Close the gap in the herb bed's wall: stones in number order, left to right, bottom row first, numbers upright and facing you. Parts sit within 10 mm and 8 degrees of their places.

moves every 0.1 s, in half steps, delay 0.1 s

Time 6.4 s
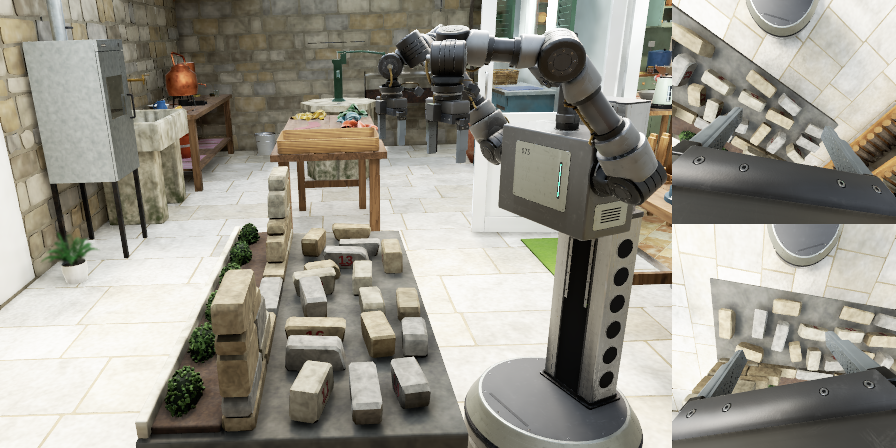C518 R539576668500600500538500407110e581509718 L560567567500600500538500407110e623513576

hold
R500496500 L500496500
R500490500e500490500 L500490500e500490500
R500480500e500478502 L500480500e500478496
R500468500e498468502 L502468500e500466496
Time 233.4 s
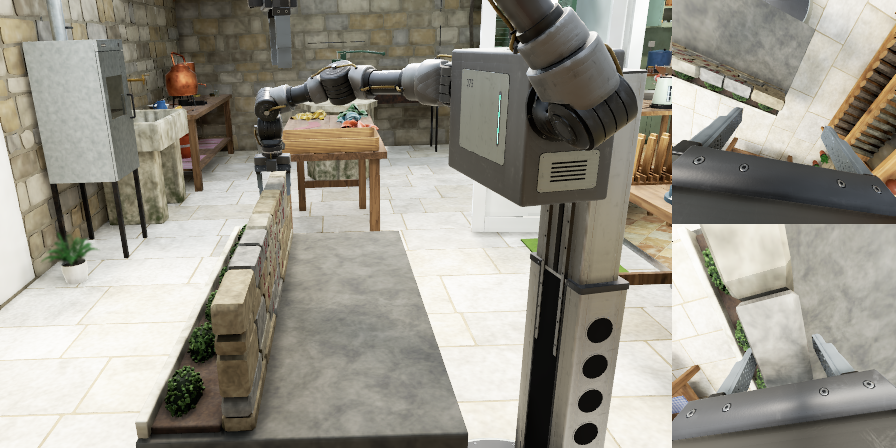C518 R447619685500600502600500499076e502531663 L476510483500600500518500402110e540455476

hold
R500476500
R502448496
R505416484500506502500
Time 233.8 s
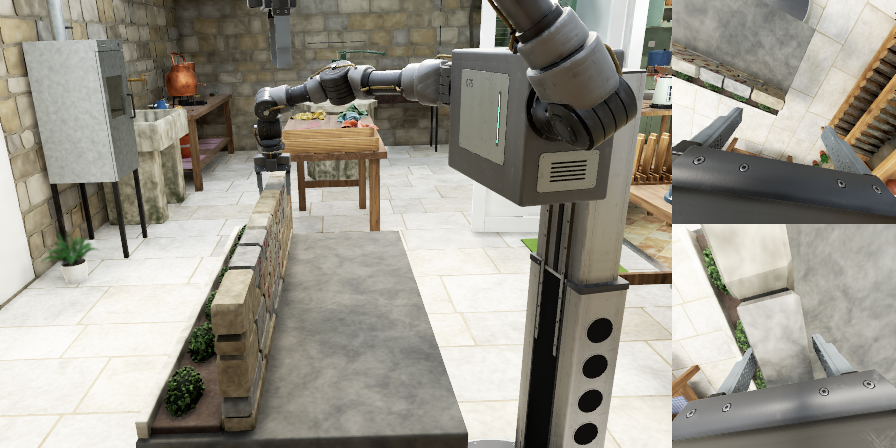C518 R447618685500600502600500500076e502530663 L476510483500600500518500402110e540455476

R511398473500518502534e531430528
R528406455500540500500e544432536
R549428440500560500500e556446545
R568452431498578500500e569466554
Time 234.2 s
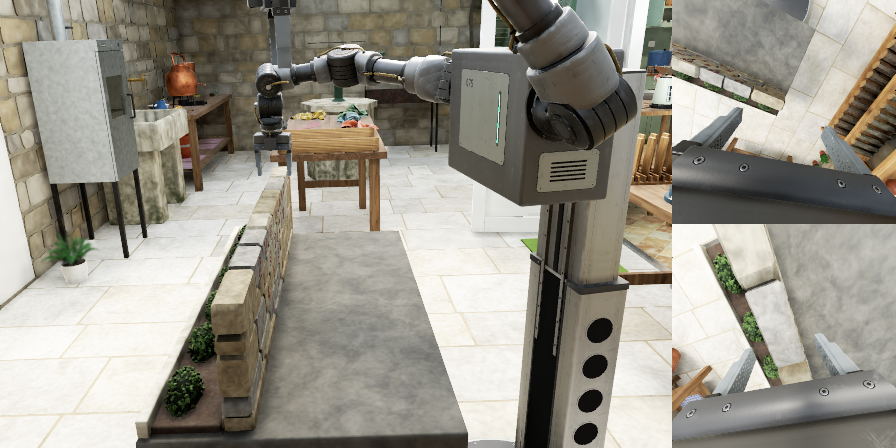C518 R450599680499600502599501486090e508518669 L476510483500600500518500402110e540455476

R580466430498588502500e569478552
R588474430498596500500e564482543
R590474429496600500500e560476535
R596476425496602500500e557476529
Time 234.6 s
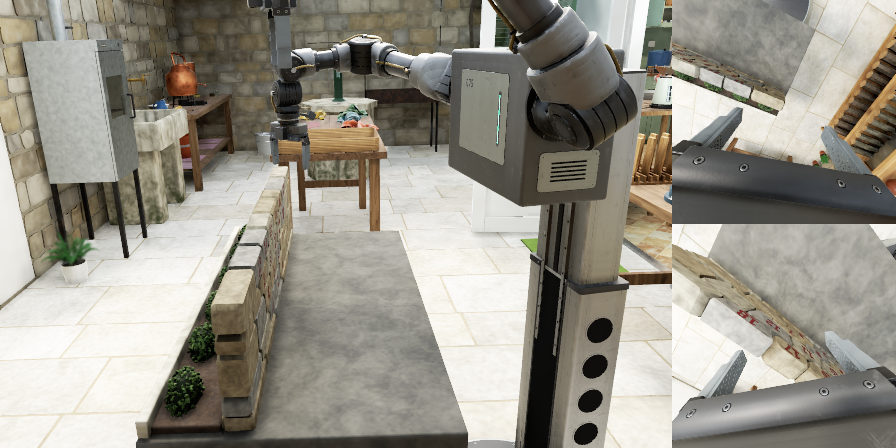C518 R465591666499600502574502433110e522512680 L476510483500600500517500402110e540455476

R600476421496600500500e553478525
R594480429496584500500e543482518
R579484442498562498500e529484512
R556490461498536498500e518488505
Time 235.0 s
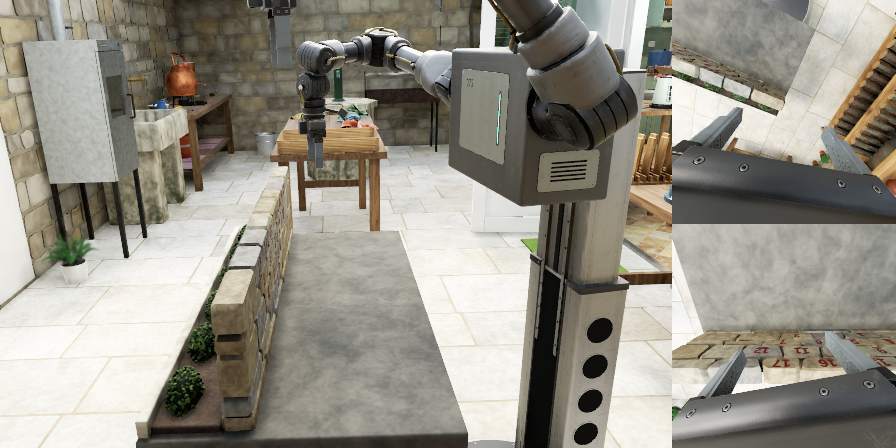C518 R484586651498600501516501401110e533508685 L476510483500600500518500402110e539455476

R531494476
R513498489
hold
R502500498
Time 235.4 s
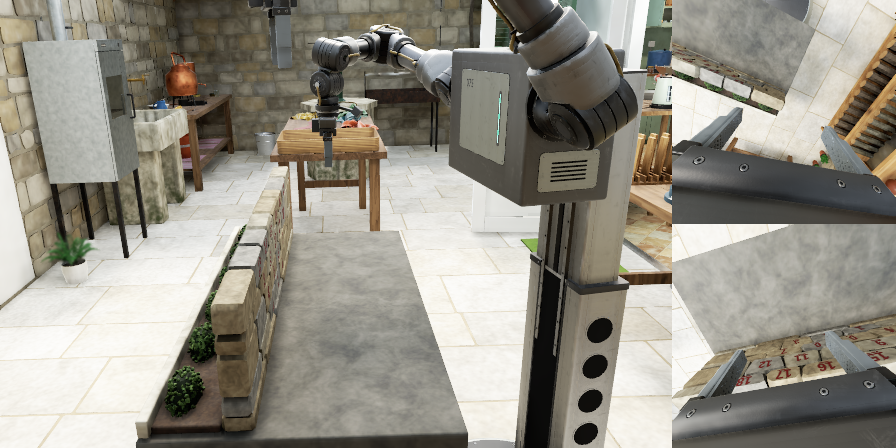C518 R492585646499600501500501400110e536506686 L476510483500600500518500402110e539455476

hold
hold
hold
R500500500
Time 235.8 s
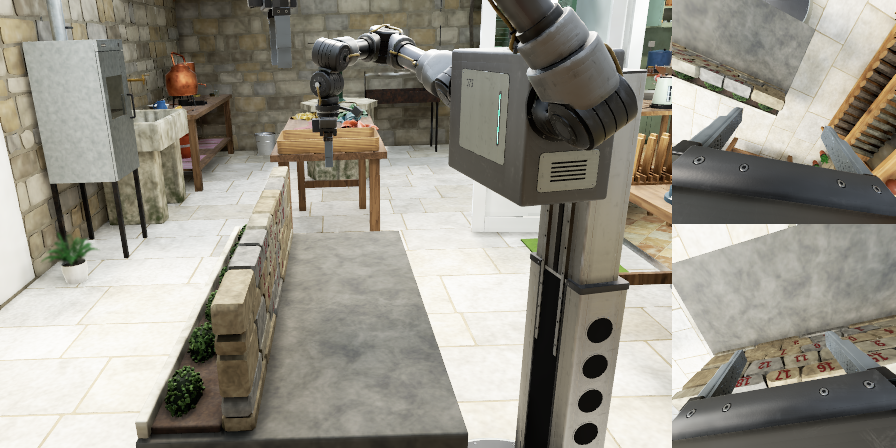C518 R492585646499600500500500400110e536506686 L476510483500600500518500402110e539455476

hold
hold
hold
hold
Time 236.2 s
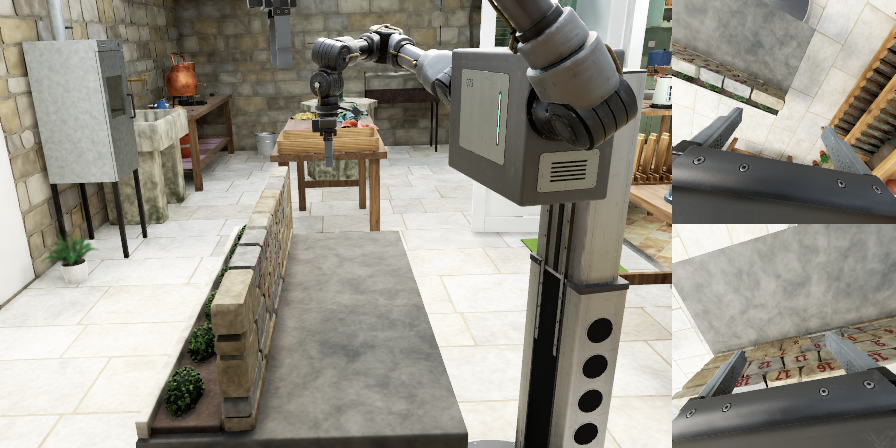C518 R492585646499600500500500400110e536506686 L476510483500600500518500402110e539455476

done
